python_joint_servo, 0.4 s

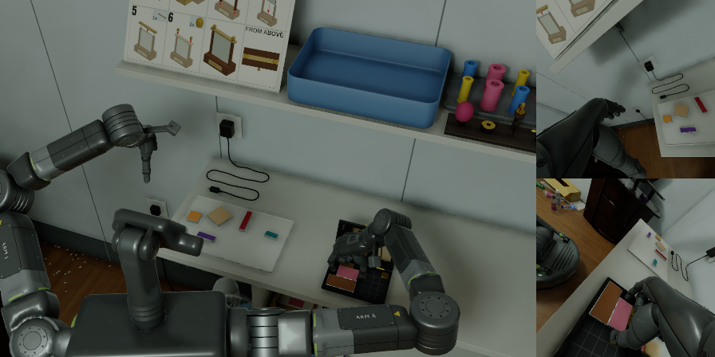R joints 46 97 -44 102 124 -66 -70, 380 -447 23, -1 -8 -100, 37 92 -8, 39, tips 16 9 125, 15 83 125, 6 44 72, -10 41 64, -21 39 57. L joints 128 23 -74 93 82 -103 68, 503 48 323, 0 0 -100, -100 0 0, 96, tips 15 12 123, 21 -106 124, 4 -106 125, -13 -107 122, -28 -104 102. Torso joints 173. Camera -554 -212 1255, 73 -2 -69, -3 -100 -1
right.servo_j([0.808, 1.694, -0.768, 1.781, 2.167, -1.160, -1.217])
right.gripper.move(0.039)
right.move_thumb(0.016, 0.009, 0.125)
right.move_index(0.015, 0.083, 0.125)
right.move_middle(0.006, 0.044, 0.072)
right.move_ring(-0.010, 0.041, 0.064)
right.move_little(-0.021, 0.039, 0.057)
left.servo_j([2.228, 0.397, -1.287, 1.624, 1.426, -1.796, 1.190])
left.gripper.move(0.096)
left.move_thumb(0.015, 0.012, 0.123)
left.move_index(0.021, -0.106, 0.124)
left.move_middle(0.004, -0.106, 0.125)
left.move_ring(-0.013, -0.107, 0.122)
left.move_little(-0.028, -0.104, 0.102)
torso.move(0.173)

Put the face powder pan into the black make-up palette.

right.servo_j([0.833, 1.668, -0.701, 1.798, 2.132, -1.213, -1.116])
right.gripper.move(0.041)
right.move_thumb(0.015, 0.008, 0.125)
right.move_index(0.015, 0.085, 0.125)
right.move_middle(0.006, 0.043, 0.074)
right.move_ring(-0.010, 0.040, 0.066)
right.move_little(-0.021, 0.039, 0.059)
